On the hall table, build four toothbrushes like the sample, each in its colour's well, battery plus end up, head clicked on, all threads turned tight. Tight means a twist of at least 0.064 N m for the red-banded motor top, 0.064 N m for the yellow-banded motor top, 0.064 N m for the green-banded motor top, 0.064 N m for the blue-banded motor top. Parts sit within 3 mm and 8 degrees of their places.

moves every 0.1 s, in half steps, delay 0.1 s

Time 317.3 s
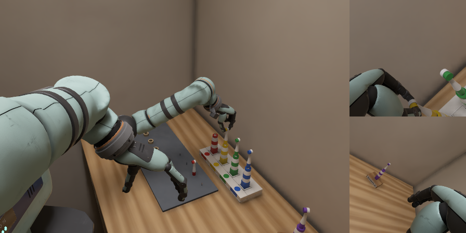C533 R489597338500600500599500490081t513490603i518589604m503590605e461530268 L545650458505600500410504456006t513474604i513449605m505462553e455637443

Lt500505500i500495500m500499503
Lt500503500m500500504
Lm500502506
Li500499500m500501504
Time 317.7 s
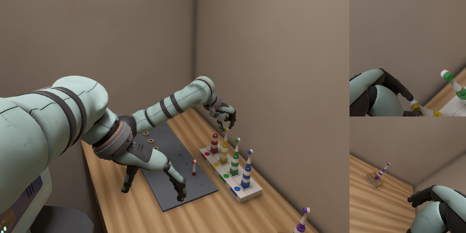C533 R489597337500600500599500490081t513490603i518589604m503590605e461530268 L545649458505600500410504456012t513478604i513444605m505462556e455637443

L498494498t500501501i500499500m500500503
L493478495m500500502
L483464492t500501500m500500502
L452474480
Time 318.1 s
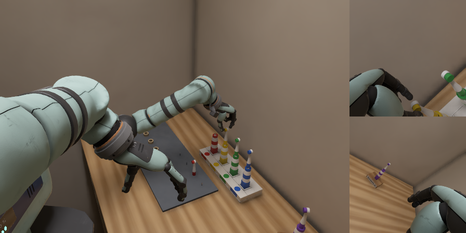C533 R489597338500600500599500490081t513490603i518589604m503590605e461530268 L544647458505600500410504456013t513479605i513443605m505463560e455637443

L421494468500502502500m500500502
L408516462500502504500
L408534464500502504500
L421556468499504506500
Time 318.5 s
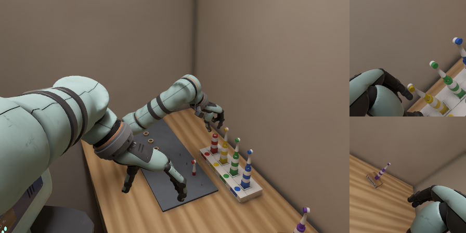C533 R489597338500600500599500490081t513490603i518589604m503590605e461530268 L528648452504600500410504457014t513479604i513443605m506463562e441645443

L437574474
L458582483500502504500
L475578489500502504500
L487562494
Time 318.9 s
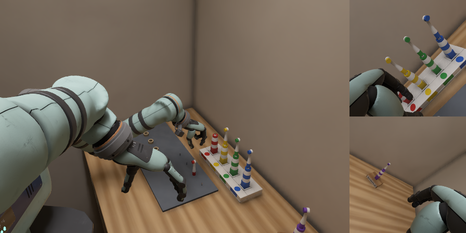C533 R489597337500600500599500490081t513490603i518589604m503590605e461530268 L517664447501600500409501459014t513479604i513443605m506463562e427652440

L494542497500502502500
L496520498
hold
L498496498
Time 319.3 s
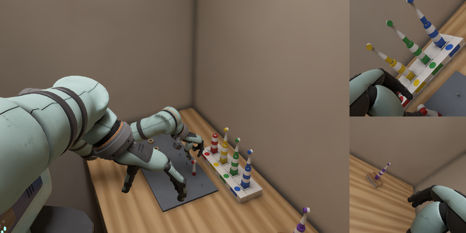C533 R489597338500600500599500490081t513490603i518589604m503590605e461530268 L516672447500600500409500460014t513479604i513443605m506463562e424653439

hold
L498498498
L498512500500498500500
L498524500502496500500t500498500i499503500
L498524498t500496500i500505500
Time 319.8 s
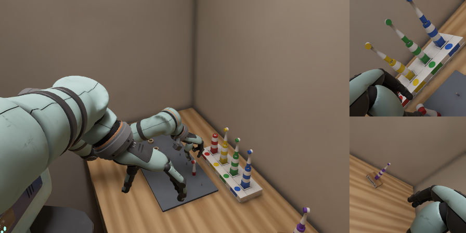C533 R489597338500600500599500490081t513490603i518589604m503590605e461530268 L516675447500600500409500459014t513479604i513443605m506463562e424654438

L498514498t500496500i500505500
L498506498t500496500i501506500
Lt500496500i500506500
Li501506500
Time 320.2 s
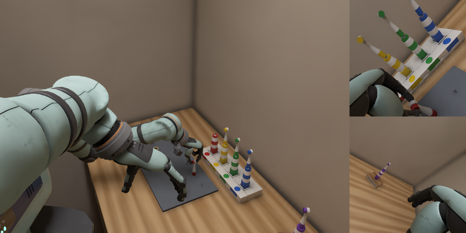C533 R489597338500600500599500490081t513490603i518589604m503590605e461530268 L516678447500600500409500458006t513475604i513449606m506463562e423654437

hold
Lt500496499i501505498m500500499
Lt501490497i501510496m500500497
L498492500t501486495i502513494
